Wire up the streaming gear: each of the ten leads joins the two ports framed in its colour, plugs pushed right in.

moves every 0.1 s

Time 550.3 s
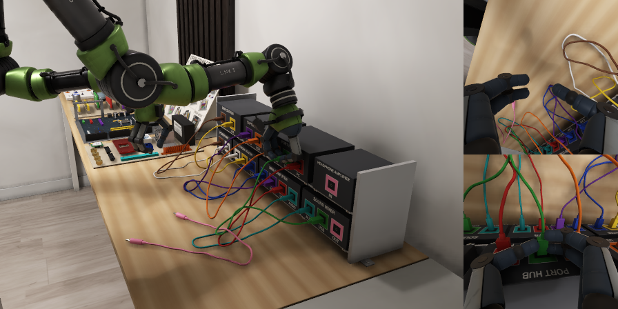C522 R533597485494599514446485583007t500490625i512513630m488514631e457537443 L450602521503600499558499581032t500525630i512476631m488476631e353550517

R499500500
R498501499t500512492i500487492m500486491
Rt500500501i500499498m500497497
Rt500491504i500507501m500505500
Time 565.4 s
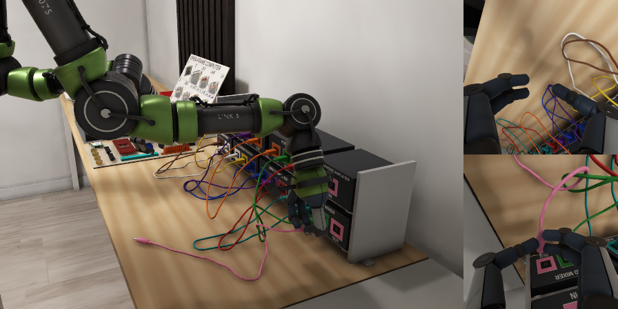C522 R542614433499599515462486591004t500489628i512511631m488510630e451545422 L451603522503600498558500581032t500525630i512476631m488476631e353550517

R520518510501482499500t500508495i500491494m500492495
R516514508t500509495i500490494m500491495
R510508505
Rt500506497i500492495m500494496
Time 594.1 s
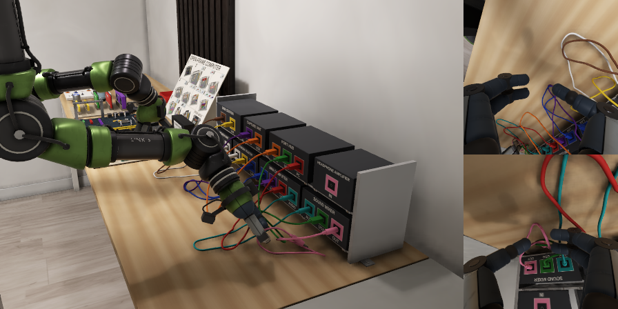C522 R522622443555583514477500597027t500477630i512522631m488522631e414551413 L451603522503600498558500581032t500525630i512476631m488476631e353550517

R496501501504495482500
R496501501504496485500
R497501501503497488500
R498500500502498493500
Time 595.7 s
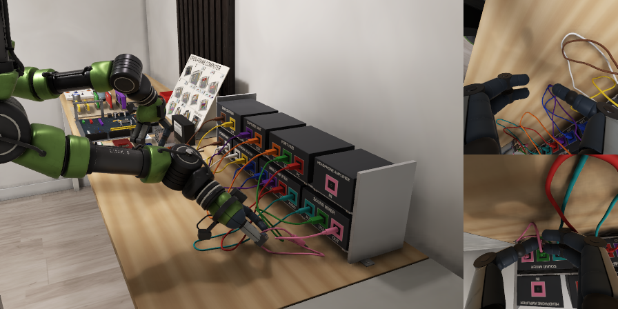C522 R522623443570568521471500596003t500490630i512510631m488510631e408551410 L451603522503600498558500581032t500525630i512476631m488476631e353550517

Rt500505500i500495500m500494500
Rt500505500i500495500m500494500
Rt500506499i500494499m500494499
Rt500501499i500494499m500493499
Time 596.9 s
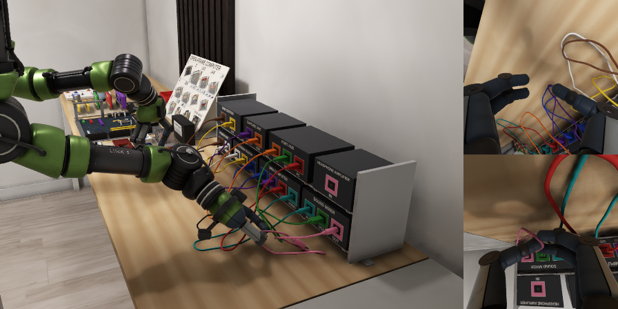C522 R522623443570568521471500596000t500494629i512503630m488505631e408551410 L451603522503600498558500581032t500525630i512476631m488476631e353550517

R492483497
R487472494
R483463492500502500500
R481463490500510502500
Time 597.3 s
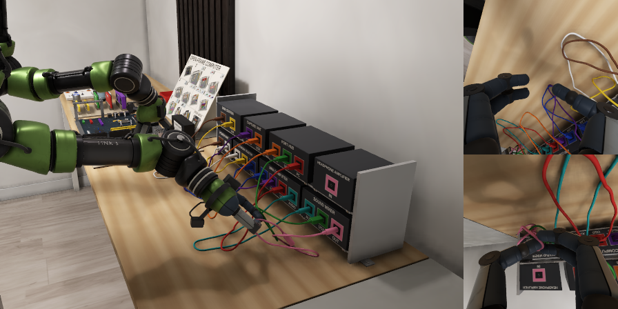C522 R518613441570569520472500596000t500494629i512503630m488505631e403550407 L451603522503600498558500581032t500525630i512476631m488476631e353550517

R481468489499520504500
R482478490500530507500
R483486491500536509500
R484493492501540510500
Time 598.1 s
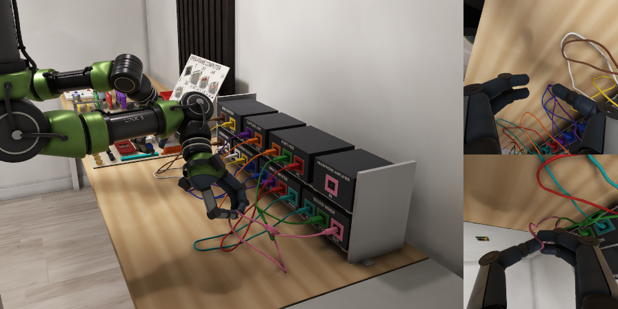C522 R507606433556580478550489586000t500494629i512503630m488505631e413551412 L451603522503600498558500581032t500525630i512476631m488476631e353550517

R486503488524534494500
R487505489525534493500
R489505491525535494500
R491505492524536495500
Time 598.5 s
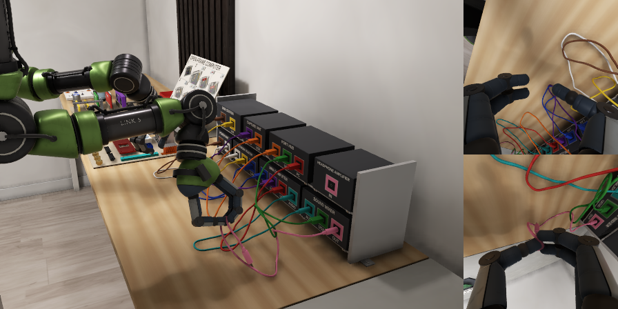C522 R503607430554581479574466558000t500494629i512503630m488505631e410551411 L451603522503600498558500581032t500525630i512476631m488476631e353550517

R493505493523537497500
R493506493522537499500
R494506493521537500500
R494507493519538502500
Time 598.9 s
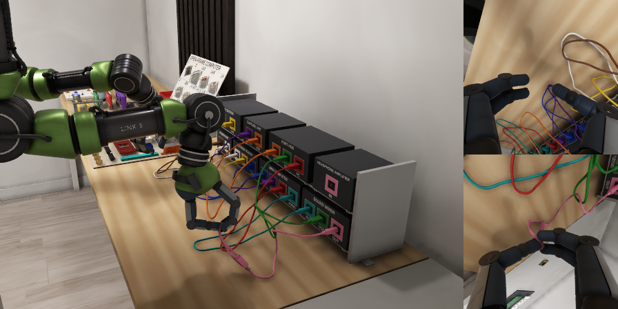C522 R500610427545587479589454504000t500494629i512503630m488505631e409551412 L451603522503600498558500581032t500525630i512476631m488476631e353550517

R494507493518539505500
R495509494517539507500
R495510494517539509500
R496512493515538512500
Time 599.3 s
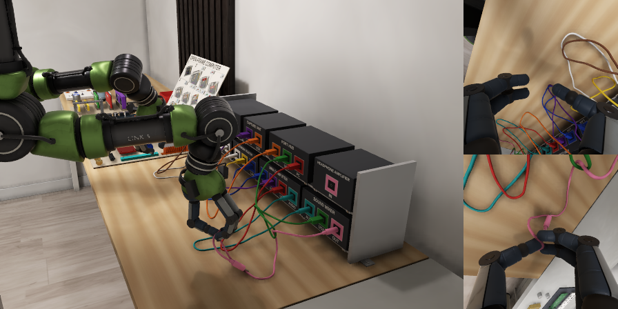C522 R498613425527594480582466454000t500494629i512503630m488505631e412551414 L451603522503600498558500581032t500525630i512476631m488476631e353550517

R495513492514536516500
R497515493511531519500
R497516494509524521500
R498517495506514519500
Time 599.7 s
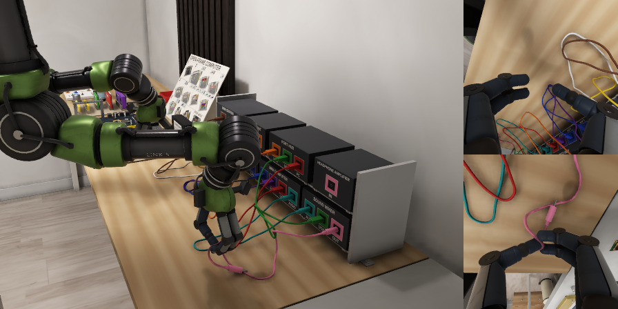C522 R497619423499599487565491425000t500494629i512503630m488505631e421551415 L451603522503600498558500581032t500525630i512476631m488476631e353550517

R498512497503506513500
hold
hold
R499500500
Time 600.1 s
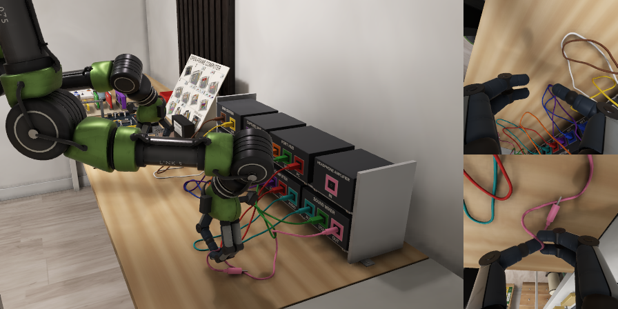C522 R496621423491599489564498423000t500494629i512503630m488505631e428551415 L451603522503600498558500581032t500525630i512476631m488476631e353550517

hold
hold
hold
R497495501500503495500
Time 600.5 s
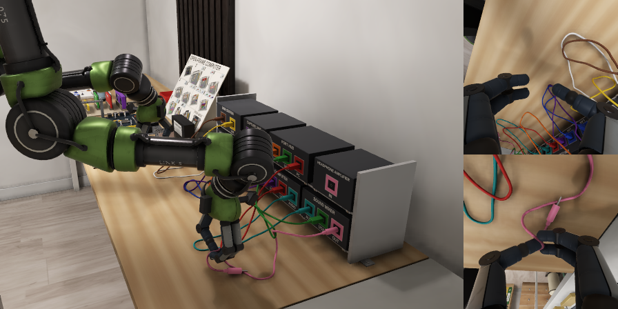C522 R496622423491599489564497423000t500494629i512503630m488505631e428551415 L451603522503600498558500581032t500525630i512476631m488476631e353550517

R493490502500506491500
R486482504500507489500
R482475505501508489500
R478470507501507491500
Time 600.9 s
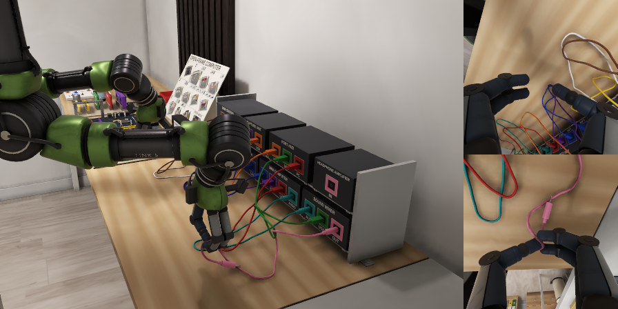C522 R493615424502599490556490418000t500494629i512503630m488505631e417551415 L451603522503600498558500581032t500525630i512476631m488476631e353550517

R476469509502507493500
R474470510503506496500
R473474511503506498500
R477484513502504501500
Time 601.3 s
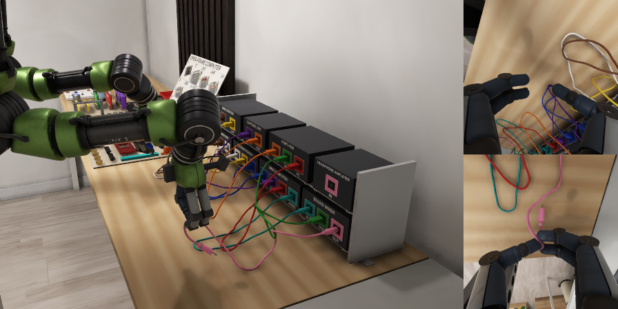C522 R485607427507599492550490414000t500494629i512503630m488505631e404550415 L451603522503600498558500581032t500525630i512476631m488476631e353550517

R485497513501502503500
R498512511500499507500
R511524508499498509500
R520530506499497510500
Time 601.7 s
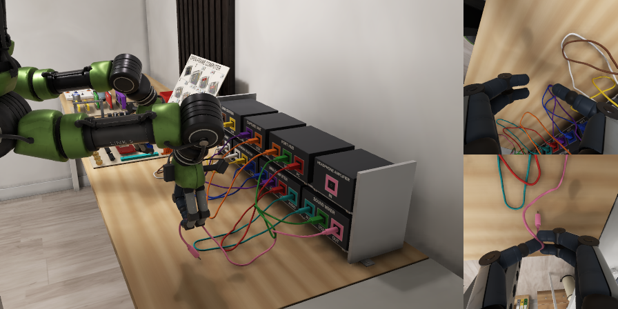C522 R484610431499600492550493414000t500494629i512503630m488505631e406551414 L451603522503600498558500581032t500525630i512476631m488476631e353550517

R524532505499496510500
R525532504499496510500
R525531504499496509500
R522527503500498506500
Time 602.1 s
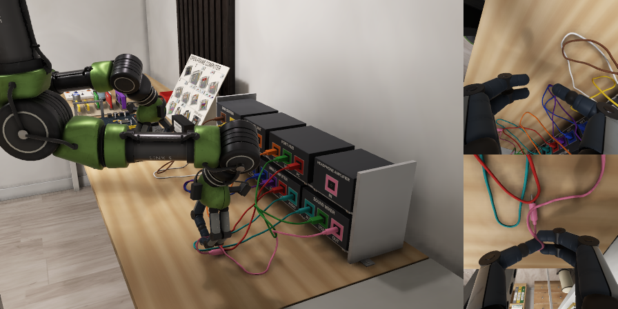C522 R492621433487599490555499416000t500494629i512503630m488505631e422551415 L451603522503600498558500581032t500525630i512476631m488476631e353550517

R519523503
R515518502
R511513501500501500500
hold
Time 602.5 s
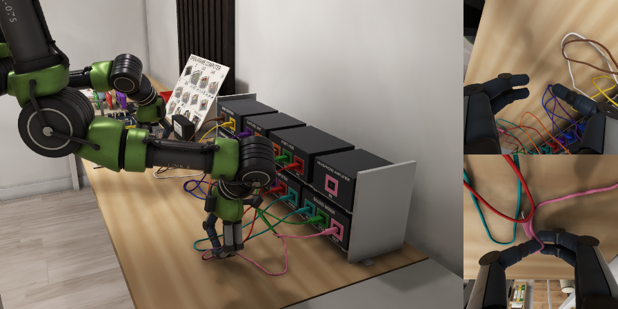C522 R497627433486598490555500416000t500495629i512503630m488505630e432550416 L451603522503600498558500581032t500525630i512476631m488476631e353550517

R502503500
hold
hold
hold
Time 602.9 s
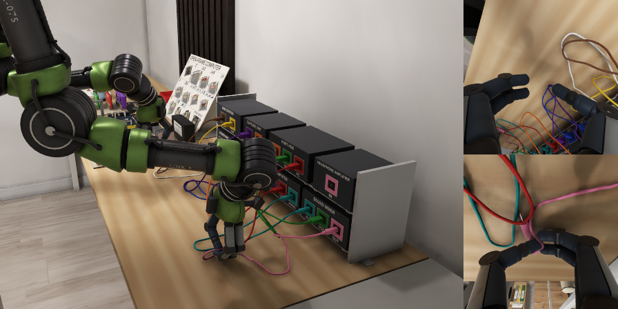C522 R498628433486598490554500416000t500495629i512503630m488505630e433550416 L451603522503600498558500581032t500525630i512476631m488476631e353550517

R496499496500499500500
R493498492
R489498485501497499500
R487499479501496499500
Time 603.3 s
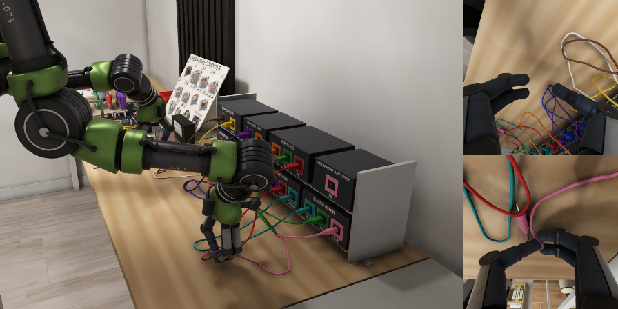C522 R496628430486599491556500417000t500495629i512503630m488504630e431550416 L451603522503600498558500581032t500525630i512476631m488476631e353550517

R488500473501495497500
R491500471501495496500
R495501472500496496500
R498501476500497497500
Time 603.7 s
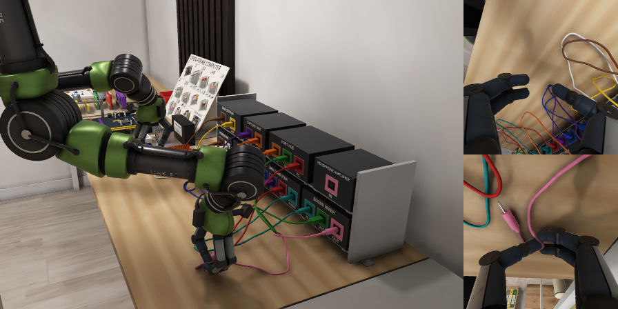C522 R493628421491599491560499420000t500495629i512503630m488504630e426551415 L451603522503600498558500581032t500525630i512476631m488476631e353550517

R499502482500497499500
R500501488500497502500
R500500493500497503500
hold
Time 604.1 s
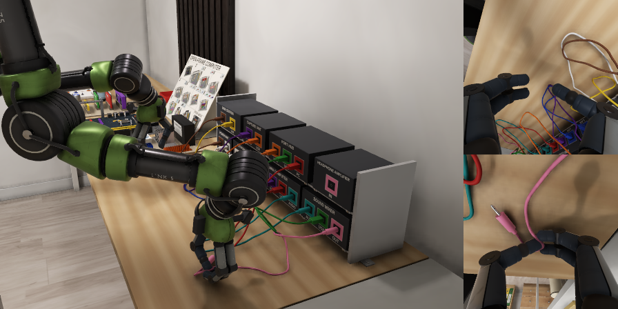C522 R494629417489599491563500422000t500495629i512503630m488504630e427551414 L451603522503600498558500581032t500525630i512476631m488476631e353550517

hold
hold
R499500500i500494496m500493496
R500502500t500501497i500501499m500500498
R499503501t500487500i500515501m500513500
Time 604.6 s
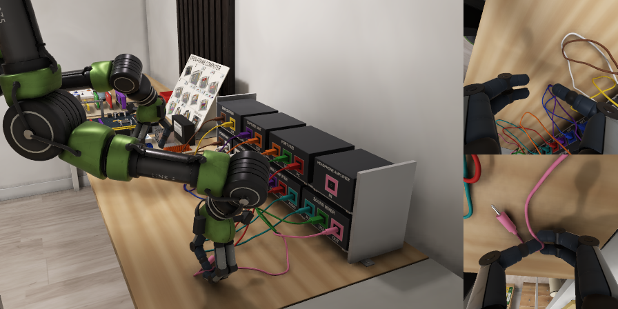C522 R493629416489599491563500423000t500495628i512503630m488505630e428551414 L451603522503600498558500581032t500525630i512476631m488476631e353550517

R498503502t500477501i500523501m500521500
R497502503t500476502i500522501m500523501
R497501503t500486501m500515501
R497499503m500507500
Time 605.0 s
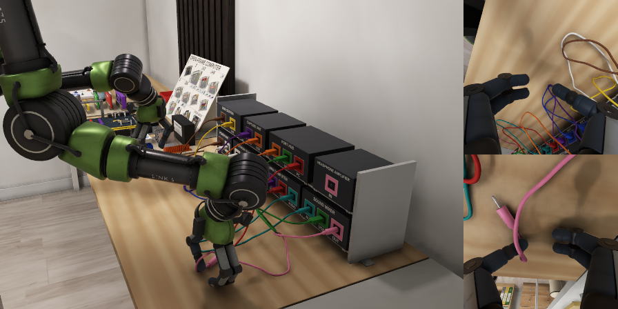C522 R493630417489599491563500423037t500472630i512526631m488526631e427551414 L451603522503600498558500581032t500525630i512476631m488476631e353550517

R496498503t500499500m500502500
R496496503
R496493503
R496487504
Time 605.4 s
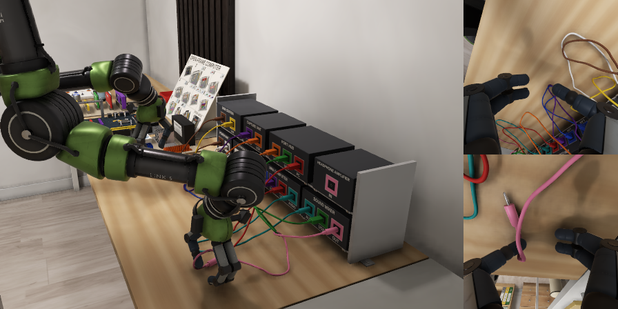C522 R492629418489599491563500423040t500471630i512528631m488528631e426551414 L451603522503600498558500581032t500525630i512476631m488476631e353550517

R496484504500501499500
R497487503
hold
hold
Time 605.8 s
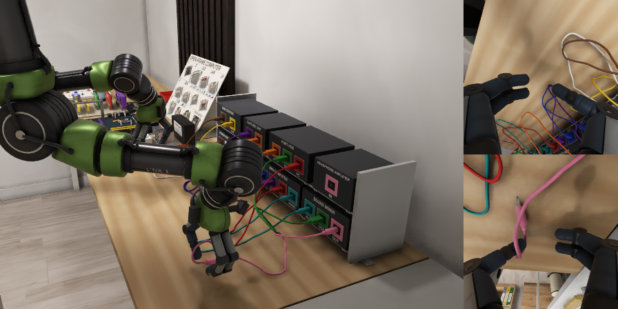C522 R491625419490599491563499422040t500471630i512528631m488528631e424551415 L451603522503600498558500581032t500525630i512476631m488476631e353550517

hold
hold
hold
R499499500
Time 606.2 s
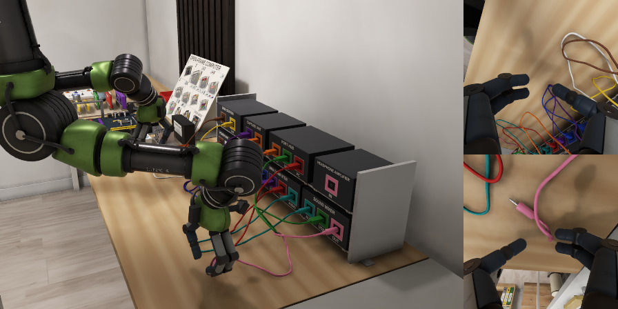C522 R491624419490599491563500422040t500471630i512528631m488528631e424551415 L451603522503600498558500581032t500525630i512476631m488476631e353550517

hold
hold
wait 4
R499496500499502495500
R498490500499504489500
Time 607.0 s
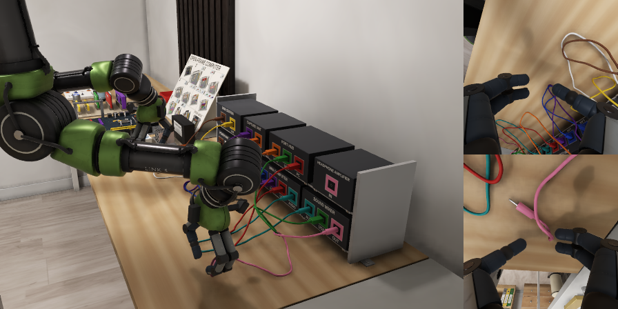C522 R492624419492599491562498421040t500471630i512528631m488528631e423551415 L451603522503600498558500581032t500525630i512476631m488476631e353550517

R497481500499501485500
R497475500498494483500t500504500i500496500m500496500
R497477500497481483500t500505500i500495500m500495500
R497484501494470483500t500505500i500495500m500495500
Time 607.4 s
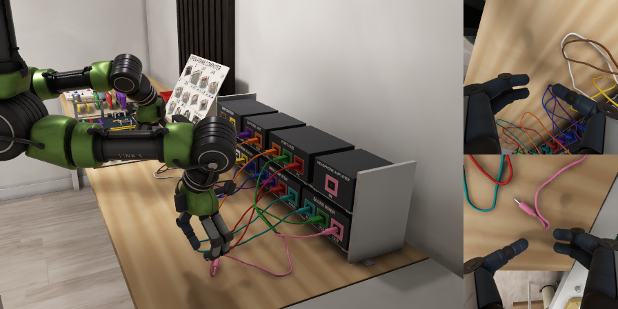C522 R491617419510599489565485426035t500473630i512525631m488526631e411551415 L451603522503600498558500581032t500525630i512476631m488476631e353550517

R498490501492462485500t500505500i500495500m500495500
R498493501491459487500t500505500i500495500m500495500
R498494500490458490500t500501500i500499500m500499500
R498495501489458492500t500504498i500497499m500497499
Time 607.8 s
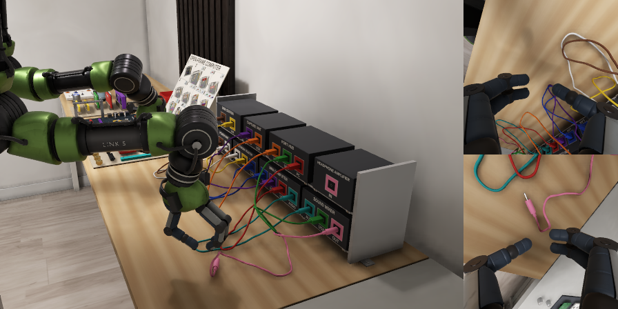C522 R491614420533594490589466470025t500478629i512520631m488521631e403550414 L451603522503600498558500581032t500525630i512476631m488476631e353550517

R499496501489458494500t500502499i500499499m500499499
R499496501488457497500t500506498i500496499m500496499
R500496501488457499500t500500501i500499501m500499501
R501496502487457502500t500502500i500498500m500498500
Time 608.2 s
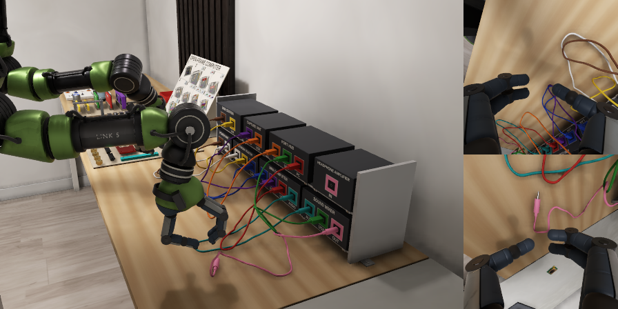C522 R492613420540592497590462522019t500482628i512518630m488518630e400550412 L451603522503600498558500581032t500525630i512476631m488476631e353550517

R501497502487458504500t500498502i500501501m500500501
R501497502487458507500
R502497503487459509500
R502497503487459512500t500499500
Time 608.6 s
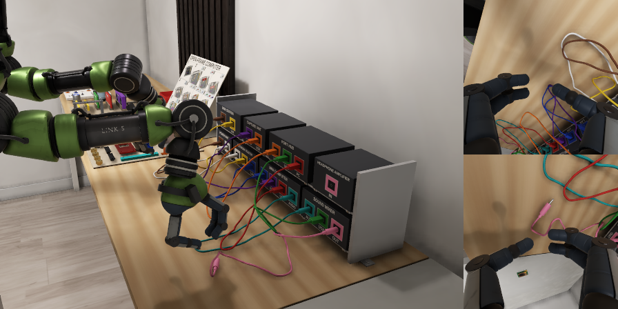C522 R492612421533594501569475568021t500481630i512519631m488518631e402550411 L451603522503600498558500581032t500525630i512476631m488476631e353550517

R503497504488460514500
R503497504488461517500
R503497505490461516500
R503498504492460515500
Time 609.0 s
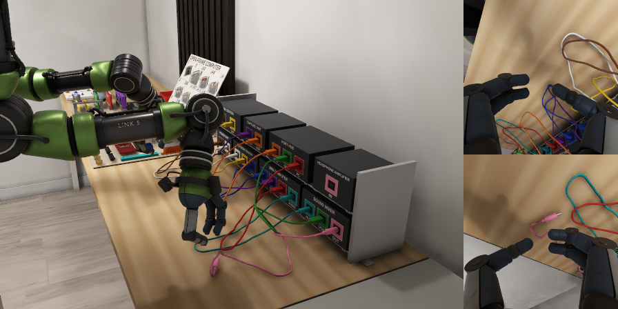C522 R493611423515599499533496594021t500480630i512519631m488518631e408551412 L451603522503600498558500581032t500525630i512476631m488476631e353550517

R502499504495459510500
R501499503497457505500
R501500504499456502500
R501500503500455501500
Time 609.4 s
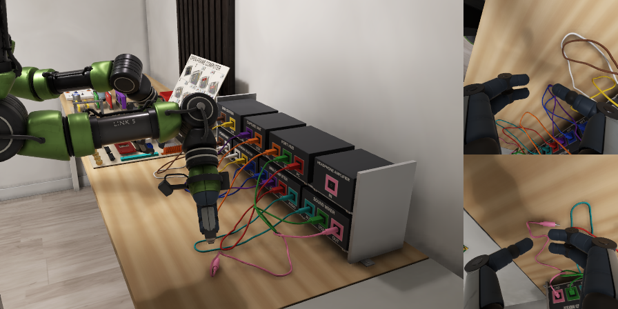C522 R494611424508600501489500599021t500480630i512519631m488518631e407551411 L451603522503600498558500581032t500525630i512476631m488476631e353550517

R502500504500455501500
R502501504500456500500
R501502504500456500500
R501502503500456500500
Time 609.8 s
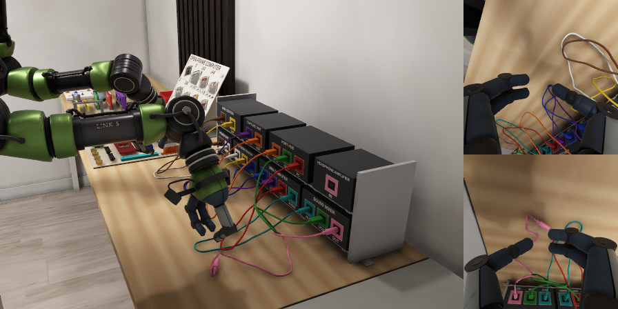C522 R495612426504600504435499576021t500480630i512519631m488518631e400550409 L451603522503600498558500581032t500525630i512476631m488476631e353550517

R501502504499455500500
R502502504499456499500
R502503504499459499500
R503503503500464499500
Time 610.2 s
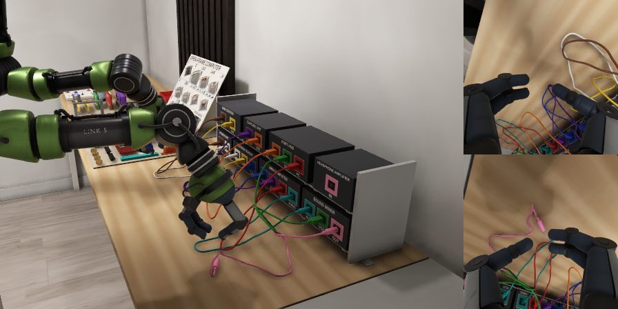C522 R496613427502600505406500534021t500480630i512519631m488518631e395549409 L451603522503600498558500581032t500525630i512476631m488476631e353550517

R502502503500471500500
R502502503500478500500
R501501502500486500500
hold
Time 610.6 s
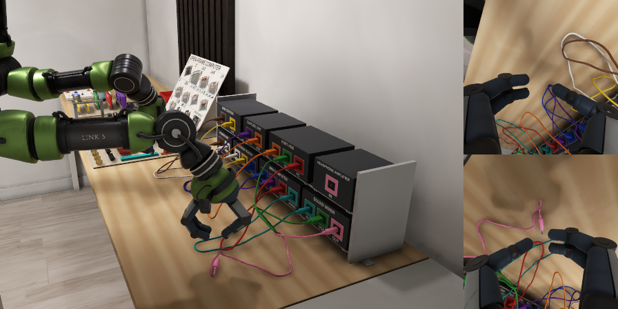C522 R496614428500600505401500511021t500480630i512519631m488518631e394548410 L451603522503600498558500581032t500525630i512476631m488476631e353550517

hold
hold
hold
R496503500
R493507500500499500500
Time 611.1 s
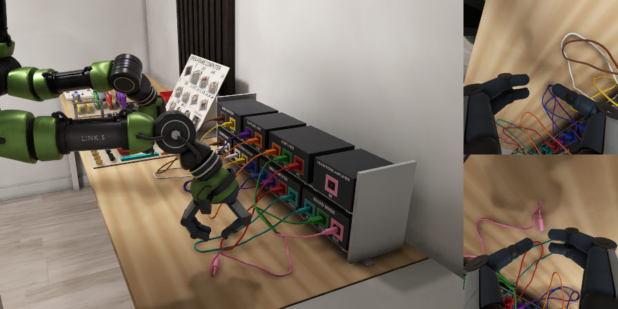C522 R496614428500600505400500509021t500480630i512519631m488518631e394548410 L451603522503600498558500581032t500525630i512476631m488476631e353550517

R490513500500498500500
R489517500500497499500
R491522500500497499500
R495524500
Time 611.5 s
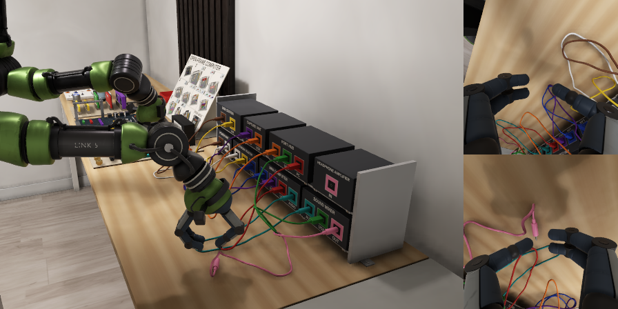C522 R493621428501600505400500506021t500480630i512519631m488518631e392548410 L451603522503600498558500581032t500525630i512476631m488476631e353550517

R499526499
R504524499
R507519499
R510513499
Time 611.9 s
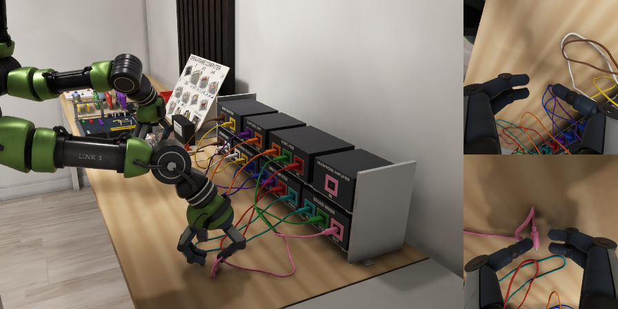C522 R494629428501600505400500505021t500480630i512519631m488518631e394548411 L451603522503600498558500581032t500525630i512476631m488476631e353550517

R507509500
R505507500
R501508500
R500508500
